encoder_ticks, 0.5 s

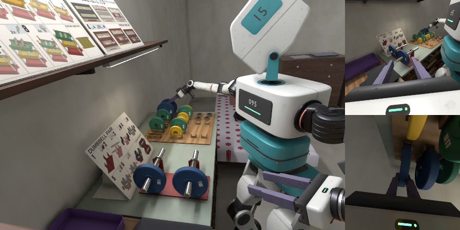R joints 137 115 -117 48 101 -46 -46, 279 -914 128, 70 -43 -58, 52 85 0, 24. L joints 80 116 -86 123 -16 60 -88, 325 285 285, 36 -88 -30, -93 -38 0, 64. Torso joints 353. Base. Camera 638 640 695, -22 -89 -40, -96 28 -10
3609,3362,718,2597,3197,1529,1523,24,2958,3369,1067,3446,1870,2734,1051,64,353,0,0,2048

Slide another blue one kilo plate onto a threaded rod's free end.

3469,3345,916,2698,3102,1442,1670,10,2958,3369,1066,3444,1870,2735,1050,64,353,0,0,2048
